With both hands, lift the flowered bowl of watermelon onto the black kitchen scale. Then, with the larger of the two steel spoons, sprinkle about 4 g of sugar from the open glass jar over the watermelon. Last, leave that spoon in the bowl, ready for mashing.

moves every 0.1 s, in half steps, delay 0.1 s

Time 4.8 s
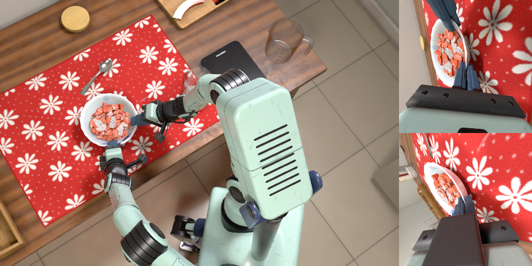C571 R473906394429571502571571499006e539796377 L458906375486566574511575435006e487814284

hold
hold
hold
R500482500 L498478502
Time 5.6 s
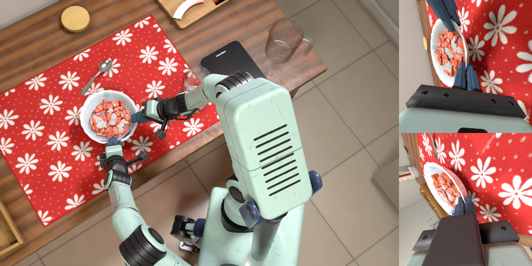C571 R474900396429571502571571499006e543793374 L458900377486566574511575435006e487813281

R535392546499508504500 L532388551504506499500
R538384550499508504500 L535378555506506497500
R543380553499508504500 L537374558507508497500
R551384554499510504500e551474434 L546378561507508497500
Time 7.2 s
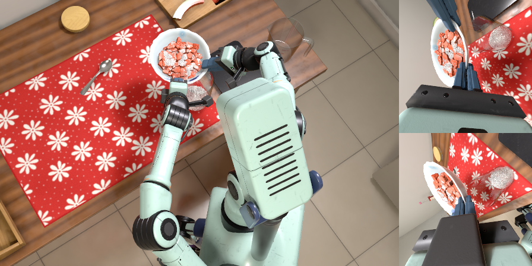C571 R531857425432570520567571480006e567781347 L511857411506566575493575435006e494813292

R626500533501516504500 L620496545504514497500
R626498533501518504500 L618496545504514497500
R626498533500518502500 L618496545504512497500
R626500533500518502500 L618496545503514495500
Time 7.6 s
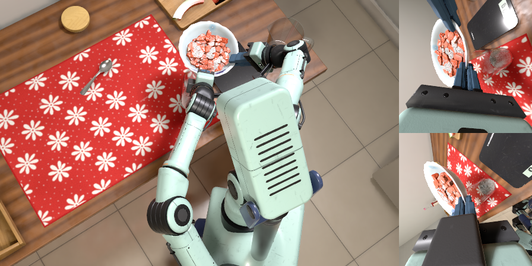C571 R550858430433570525565572475006e565782353 L529857418512566574488575435006e502815302

R624504534500516502500 L618500545503514495500
R614524532500514502500 L608520543503512495500
R599552528502514502500e475570627 L594548537506510497500
R569582520 L566578526e535530532
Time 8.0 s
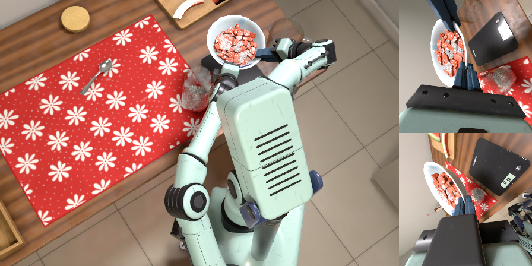C571 R573859436436570531563571469006e560788369 L551859426519566572482575436006e513820312

R541602511 L539598513e516528521
R515610503500504502500 L515606505e505526515
R504612499 L504608501e501528514
R500612498 L498608500501500496500e501528514
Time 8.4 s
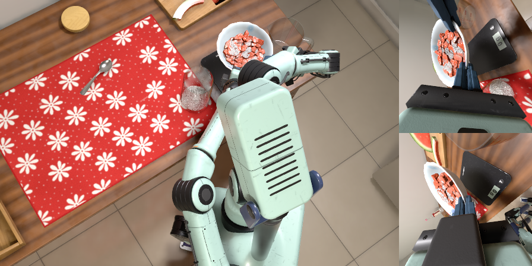C571 R580876438437570534562572468006e558800386 L558876429521565573480576438006e518826317

R500610498 L498606500e507528517
R500600498 L500596500e511526516
R500586498 L500582500e513524514
R500566498 L500562500e512518512
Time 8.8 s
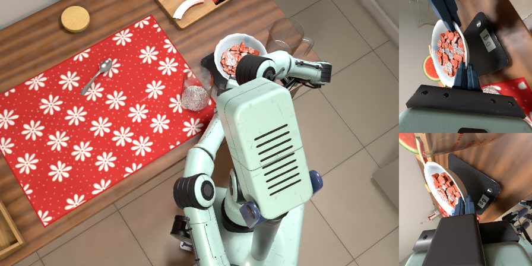C571 R580894438437570534562571467006e559810396 L558894429522566572481575437006e519831319

R500546498 L500544500504498497500e512512508
R500526500 L498524500e507504505
L498510500505498495500e505500503
Le505496503
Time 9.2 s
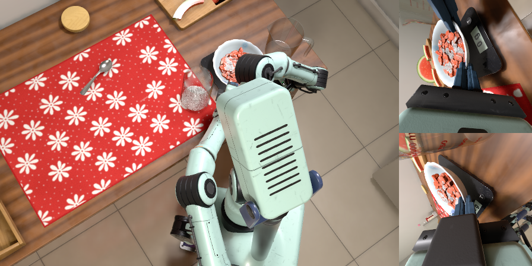C571 R580902438437570534562571467006e560816401 L558902428521565573481576438006e520834321

R500500500500500502522 L498500502502498498522
hold
hold
hold
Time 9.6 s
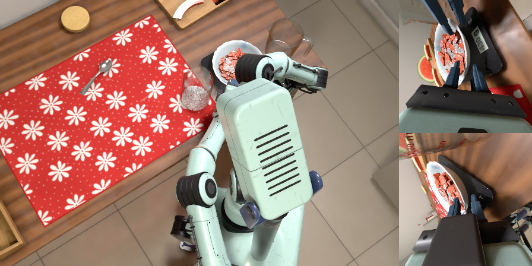C571 R580903438437570534562572467028e560817401 L558902428522565573482576438028e521834321

hold
hold
hold
L500500500
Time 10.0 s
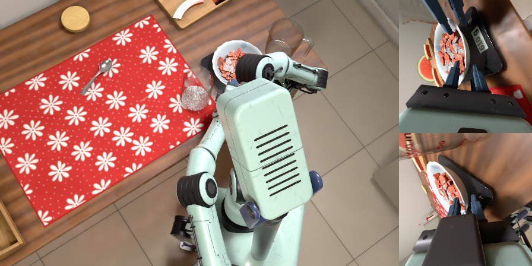C571 R580903438437569534561572467028e560817401 L558902429521564573482576438028e521834321

hold
hold
hold
hold
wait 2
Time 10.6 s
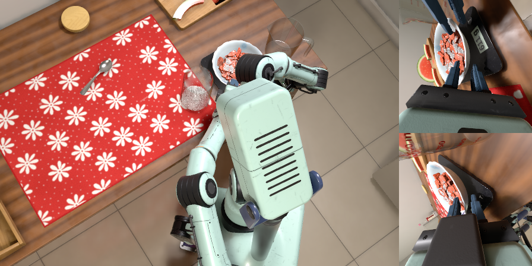C571 R580903438437569534561572467028e560817401 L558902429521564573482576438028e521834321

hold
R513484492 L495488487
R528464485500502500500 L490472469
R541436482498508500500 L484450446500504500500
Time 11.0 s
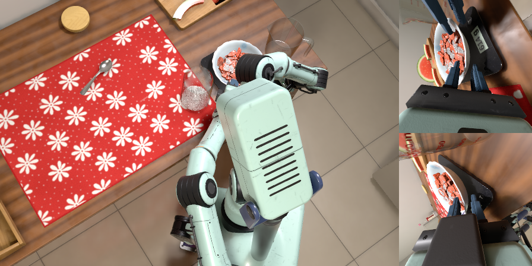C571 R581902438437569534561572467028e560817401 L558902428522564573482576438028e521834321

R537416489494516503500 L478434427500506500500
R497414525489534506500 L470416414500512500500
R445422563483552507500 L460406406500518500500
R403432591481566510500 L439408404500516500500
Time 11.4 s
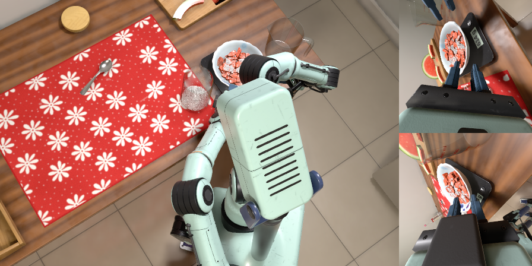C571 R586890437439570537557572460028e561809396 L554892418524564573480577439028e515820313

R389434600479572510500 L418418408
R384438597478574512500 L395434416498500500500
R381440592478574514500 L380448423498492500500
R369446573483572517500 L369458429498486500500e432482397
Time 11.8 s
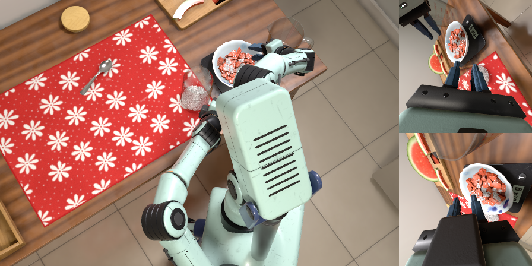C571 R569879452452572550532567434028e554794379 L542877402528564572477577440028e497814296

R357450549488572523500 L363464430500484500500e442484395
R348458514493568528500 L363466430500484500500e446492396
R347466488500562533500 L365472432502484500500
R369476474504548530500 L383478443502486500500
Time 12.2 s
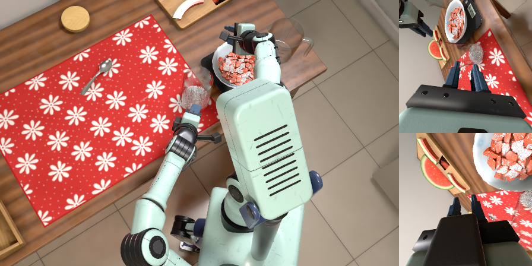C571 R546871462467573560494562422028e560786365 L519870390522564574482577438028e487811278

R394484469502538524500e540496486 L406486453502490500500
R417490471501530518500e541504500 L424488461502492500500
R419492470502528520500e530506511 L428490463502492500500
R400492464504534524500e499506514 L410490452504490497500
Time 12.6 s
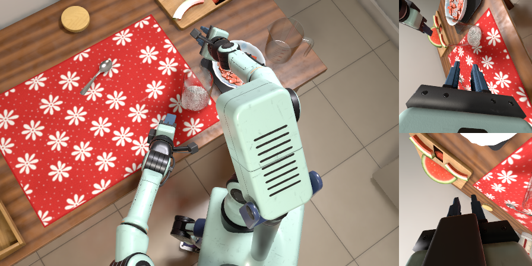C571 R528868458472567568467560427028e567785361 L503867382517563576486577438028e480813265

R373488455506542529500 L387492440504488497500
R354486446506548533500 L369494429506486497500
R347486443507550535500 L362496426508484499500
R349492445505552536500 L362498426508484499500
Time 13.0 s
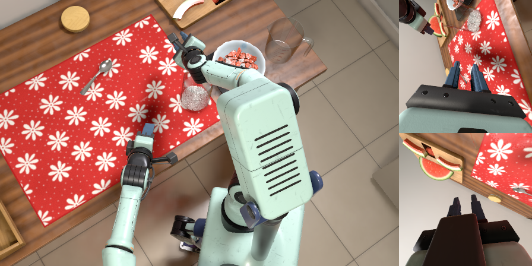C571 R510866452477562575445555437028e563786364 L487866374513562578491579439028e475817252

R350500447503554536500 L362498426508486499500e477552419
R350518451501556536500 L362500426507486497500
R353538454499560537500 L364498426507486497500
R360566461494560536500 L371500429507486497500
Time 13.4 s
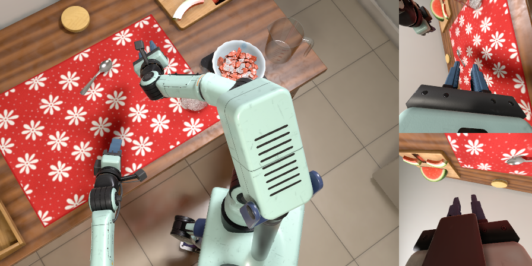C571 R484865443489557582418542460028e542789367 L464865361507558581497581442028e471826238

R366584468491562536500 L382498435508488499500
R373598473488562535500 L405500449506490499500
R378606476488560535500 L430500462504492499500
R388602478487554531500 L459500479
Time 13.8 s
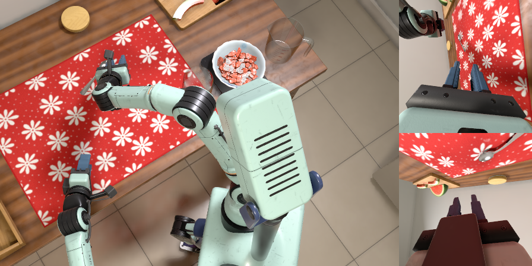C571 R458878436509560579402519496028e513804367 L441865348501554584503584446028e469836229

R399594480489548529500
R416576485490540524500
R431562489492532522500
R454540492495522515500
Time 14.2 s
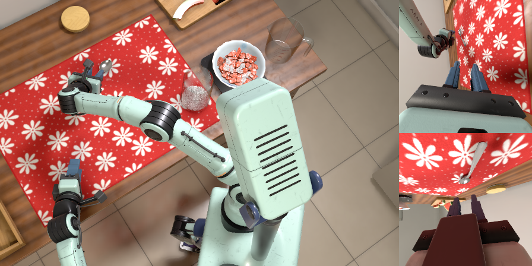C571 R440894432521568570403504525028e494829366 L436865346499553585504585447028e468838228

hold
R492506500
hold
hold
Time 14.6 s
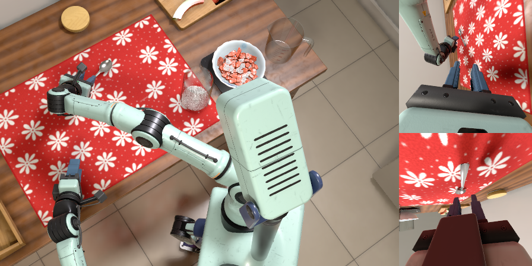C571 R435899431524571566406498535028e489841366 L436865346499553585504585447028e468838228

hold
hold
L500502500
L500504500
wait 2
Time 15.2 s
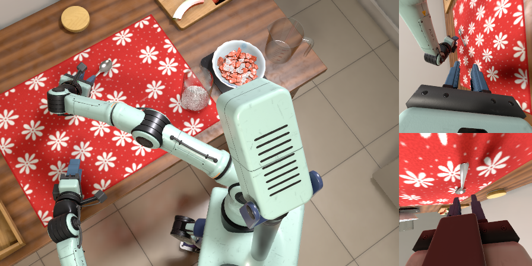C571 R435899431523571567406498534028e489841366 L436865346499553585504585447028e468838228

hold
R500502500
R501518506
R502536512
R505554517500500498500
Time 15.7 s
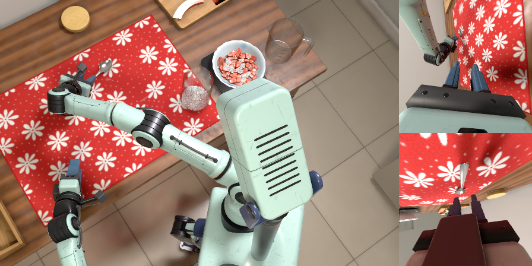C571 R435900432523571567406498534028e489841366 L436865346499553585504585447028e468838228

R506562519
R505556517
R503546514500498500500
R501526508
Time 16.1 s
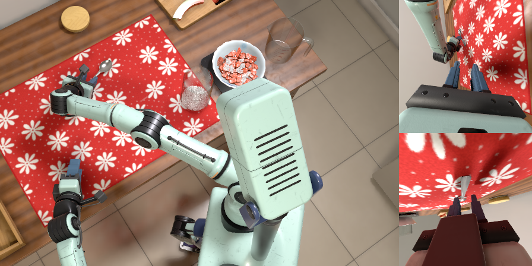C571 R435909434524571567406499534028e488848368 L436865346499553585504585447028e468838228

hold
R500504500
hold
hold
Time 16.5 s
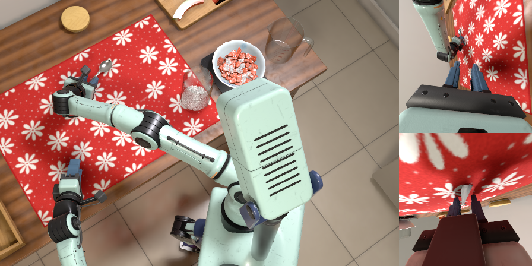C571 R436913436523571567406499534028e488850368 L436865346499553585504585447028e468838228

R500500500500500500472
hold
hold
hold
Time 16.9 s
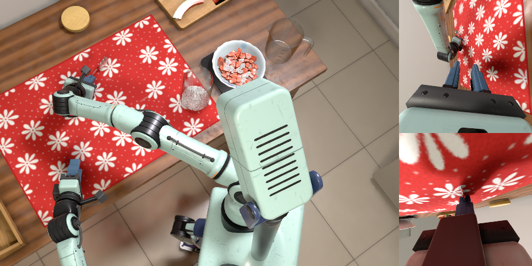C571 R436913436523571567406499534001e488850368 L436865346499553585504585447028e468838228

R500490500
R500474498
R497452494
R495430487
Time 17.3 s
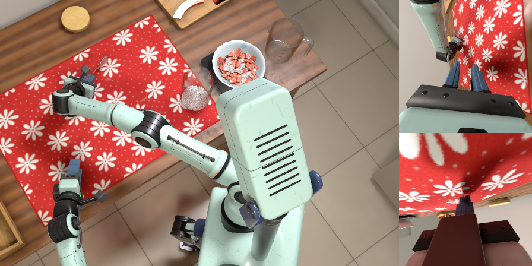C571 R436910435523571567406499534001e488849368 L436865346499553585504585447028e468838228

R495424483
R495432483
R495452487
hold
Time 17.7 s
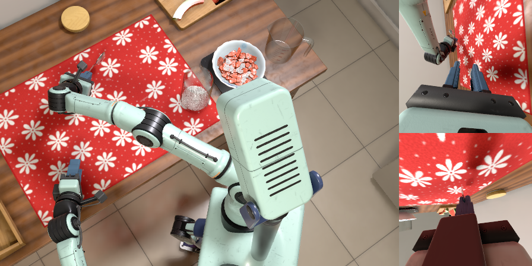C571 R435900433523571567406499534001e489842367 L436865346499553585504585447028e468838228

hold
hold
hold
R487500508502500510500 L500500500502498498500
R473498519504498524500 L500500502503498495500
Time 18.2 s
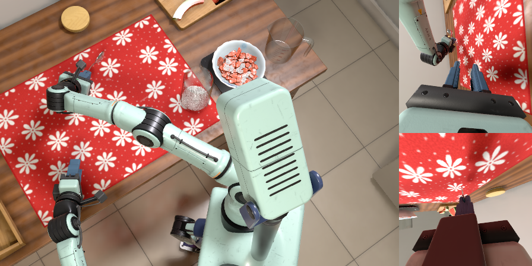C571 R435897432523571567406499534001e490841367 L436865346499553585504585447028e468838228

R454496535508498543500 L498502502507496493500
R436494547511496561500 L499502504509494492500
R422492553512494573500 L499502504510492490500
R412488553509492582500e517470513 L499502504512492488500
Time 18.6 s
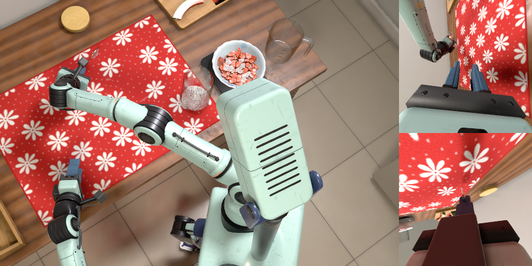C571 R428896437508571570408479532001e491838368 L436866346499551586508586449028e468839228

R408484542504488585500e519472513 L497504505515490485500
R407480528495482584500e519474513 L497504507517488483500
R407478505487474582500e521472514 L497504507519488480500e498520490
R412474488480466579500e516474507 L498504509518486478500
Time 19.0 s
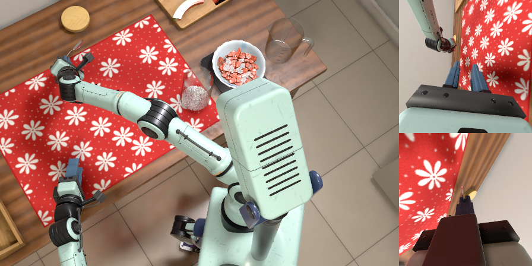C571 R413894445471564572426438526001e494834371 L435866347498544590518589457028e468842226

R420474462474454570500e504474489 L495504507520486478500
R432474440475442560500e501478484 L495506507520486478500
R448470418480432546500e515476505 L495504507522486478500
R465468403484424536500e530478529 L496504509522486478500
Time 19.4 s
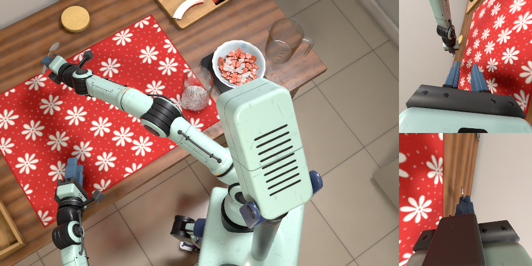C571 R399890440432552552452415522001e495830370 L435867348496534594532590469028e467846224

R489470386487418527500 L496504513520486478500
R507472375486416523500 L495506517520486478500
R531472364485414519500 L491508528519486480500
R553472358481414518500 L491512540519486480500
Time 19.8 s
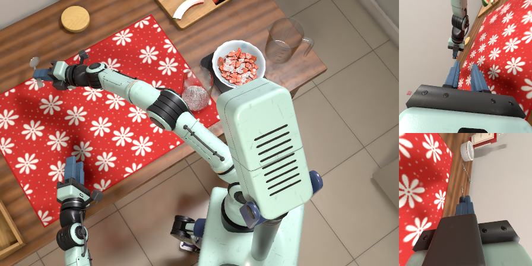C571 R395885423409539512462408510001e501826375 L434867350491523597546587483028e467851224

R577468355479414516500 L491510550514490485500
R596464360474416515500 L491508550510492490500
R614458369472418513500e523484516 L490508547
R625454377471420509500e521488512 L494506542
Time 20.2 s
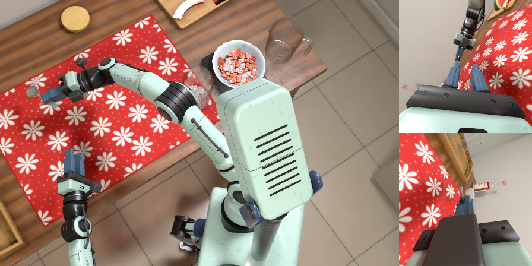C571 R406880399411529463468405504001e506823380 L432869358487515598555583494028e465856229

R630454390471426509500e518488511 L494506536
R626456403473432507500 L497506529
R606462425477446506500 L498502521
R578470447483460505500 L497502517
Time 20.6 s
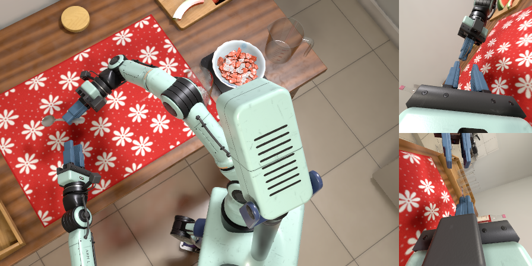C571 R424873382431517430471404506001e510820381 L431870364486514598555583496028e463857236

R545484469488476502500
hold
L500500502
hold
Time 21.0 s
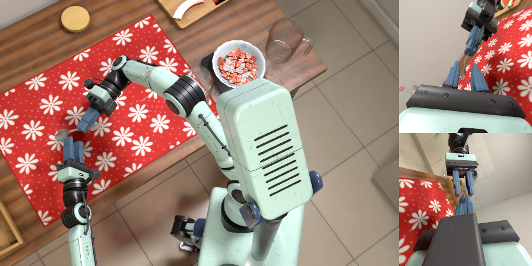C571 R437869373448508415472404509001e511819382 L431871366486514598555583496028e463857238

R500500500
hold
L498502511500500498491
L495506527499498494500
L494508542
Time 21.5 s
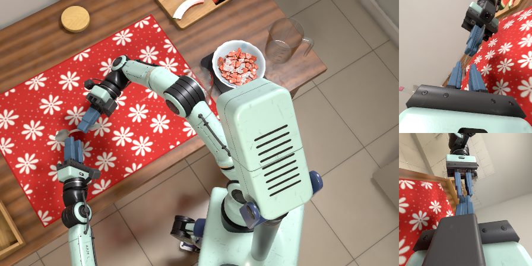C571 R437868373449507415472405509001e511819382 L431871367486514598556583496019e463857238

L492510546499498494500
L495506538
L496504523
hold
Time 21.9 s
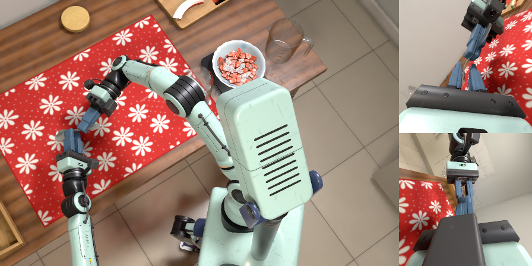C571 R437868373448507415472405509001e511819382 L430872374486515598558581496019e463857245

hold
L500500500500500500481
hold
hold
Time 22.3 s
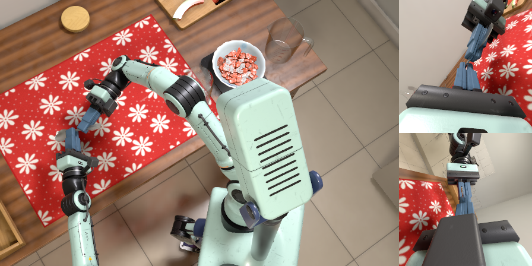C571 R437869373449507415472405509001e511819382 L429872375485515598558581496004e463857247

hold
R500500500500500500521
hold
hold
hold
